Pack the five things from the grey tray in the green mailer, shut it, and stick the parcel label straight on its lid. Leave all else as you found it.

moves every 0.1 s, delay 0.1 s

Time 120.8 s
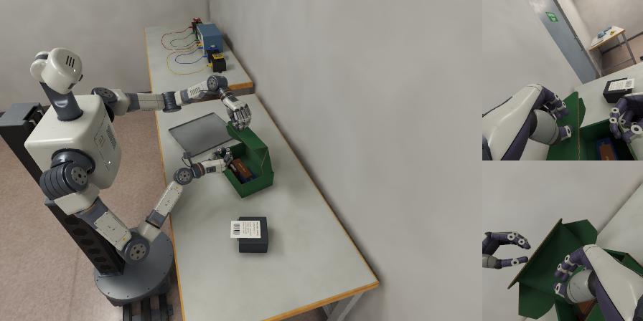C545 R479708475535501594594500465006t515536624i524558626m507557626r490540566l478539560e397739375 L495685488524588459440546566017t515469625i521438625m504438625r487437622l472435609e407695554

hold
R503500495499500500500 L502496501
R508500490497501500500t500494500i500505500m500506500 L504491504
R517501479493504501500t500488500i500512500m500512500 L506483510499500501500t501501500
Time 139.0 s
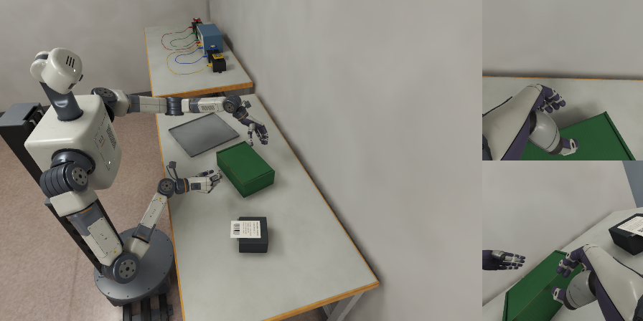C545 R469726454550531581587481454024t515528624i523566625m506566625r490540566l478539560e394734354 L520718500514576436416476452061t515493625i521418626m504416625r487416621l473411609e412697546

R507514452478506486500e489484466 L521497484511486509500t500491500i500512500m500512500r500512500l499508499
R507514451478507488500e489483469 L513498490507491505500t500491500i500512500m500512500r500512500
R507513450477508488500e489483471 L506500496504495502500t500490500i500513500m500512500r500512500l499507499
R507511451477509488500e491483474 L502500499t500489500i500512500m500512500r500512500l500512500
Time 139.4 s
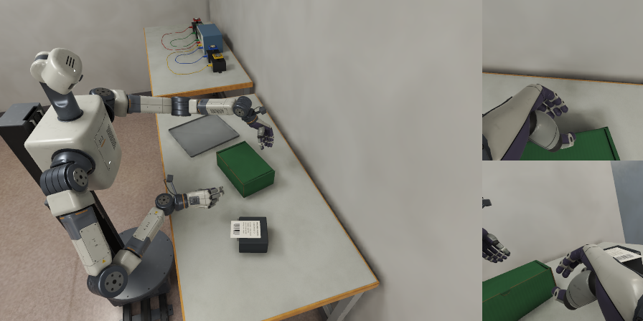C545 R472732435562542566577453457024t515527624i523566625m506567625r490540566l478539560e390728341 L527717495515585449428474436034t515481625i521433626m504431626r487431622l472422609e425688533

R508509453477510489500e493484477 Lt500488500i500507500m500506500r500505500l500512500
R509506454476510490500 Lt500488499i500504499m500505499r500505500l500512500
R509503457476510491500 Lt501491497i500506498m500503499
R510501460475510492500 Lt500495500i500501500m500503500l500504500
